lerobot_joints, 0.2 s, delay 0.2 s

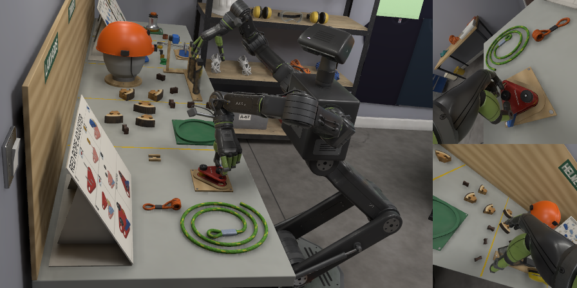R joints 123 67 -74 113 -89 104 -130, 396 -305 1080, 0 1 -100, 100 -9 0, 96, tips 15 -12 123, 21 106 124, 4 106 125, -13 107 122, -28 104 102. L joints 125 38 -124 106 98 -107 155, 432 278 885, 0 0 -100, 13 -99 0, 18, tips 16 -24 107, 17 -70 108, 6 -43 74, -10 -40 66, -21 -39 59. Torso joints 259. Base. Camera 782 1623 1659, -21 -87 -44, -98 18 12
{"right_j1.pos": 122.8, "right_j2.pos": 67.1, "right_j3.pos": -73.9, "right_j4.pos": 113.2, "right_j5.pos": -88.8, "right_j6.pos": 103.9, "right_j7.pos": -129.8, "right_grip.pos": 100, "right_thumb_x.pos": 15.0, "right_thumb_y.pos": -12.0, "right_thumb_z.pos": 123.1, "right_index_x.pos": 21.1, "right_index_y.pos": 105.7, "right_index_z.pos": 124.2, "right_middle_x.pos": 4.0, "right_middle_y.pos": 106.3, "right_middle_z.pos": 125.3, "right_ring_x.pos": -12.5, "right_ring_y.pos": 106.7, "right_ring_z.pos": 121.6, "right_little_x.pos": -28.1, "right_little_y.pos": 104.4, "right_little_z.pos": 102.2, "left_j1.pos": 124.6, "left_j2.pos": 37.9, "left_j3.pos": -123.6, "left_j4.pos": 106.3, "left_j5.pos": 98.0, "left_j6.pos": -107.1, "left_j7.pos": 154.5, "left_grip.pos": 18, "left_thumb_x.pos": 16.4, "left_thumb_y.pos": -24.1, "left_thumb_z.pos": 106.8, "left_index_x.pos": 17.3, "left_index_y.pos": -70.4, "left_index_z.pos": 108.2, "left_middle_x.pos": 6.4, "left_middle_y.pos": -43.2, "left_middle_z.pos": 74.0, "left_ring_x.pos": -10.1, "left_ring_y.pos": -40.1, "left_ring_z.pos": 65.8, "left_little_x.pos": -21.2, "left_little_y.pos": -39.2, "left_little_z.pos": 59.3, "t1.pos": 259.0, "forward.pos": 0.0, "left.pos": 0.0, "turn_left.pos": 0.0}

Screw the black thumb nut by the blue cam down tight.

{"right_j1.pos": 122.8, "right_j2.pos": 67.1, "right_j3.pos": -73.8, "right_j4.pos": 113.2, "right_j5.pos": -88.7, "right_j6.pos": 103.9, "right_j7.pos": -129.8, "right_grip.pos": 100, "right_thumb_x.pos": 14.9, "right_thumb_y.pos": -12.0, "right_thumb_z.pos": 123.1, "right_index_x.pos": 21.1, "right_index_y.pos": 105.6, "right_index_z.pos": 124.3, "right_middle_x.pos": 3.9, "right_middle_y.pos": 106.3, "right_middle_z.pos": 125.3, "right_ring_x.pos": -12.6, "right_ring_y.pos": 106.7, "right_ring_z.pos": 121.6, "right_little_x.pos": -28.2, "right_little_y.pos": 104.3, "right_little_z.pos": 102.2, "left_j1.pos": 124.0, "left_j2.pos": 34.1, "left_j3.pos": -126.7, "left_j4.pos": 98.0, "left_j5.pos": 108.1, "left_j6.pos": -108.2, "left_j7.pos": 166.1, "left_grip.pos": 19, "left_thumb_x.pos": 16.4, "left_thumb_y.pos": -24.2, "left_thumb_z.pos": 106.8, "left_index_x.pos": 17.3, "left_index_y.pos": -70.3, "left_index_z.pos": 108.3, "left_middle_x.pos": 6.4, "left_middle_y.pos": -43.1, "left_middle_z.pos": 74.0, "left_ring_x.pos": -10.1, "left_ring_y.pos": -40.0, "left_ring_z.pos": 65.8, "left_little_x.pos": -20.8, "left_little_y.pos": -39.3, "left_little_z.pos": 59.4, "t1.pos": 259.2, "forward.pos": 0.0, "left.pos": 0.0, "turn_left.pos": 0.0}
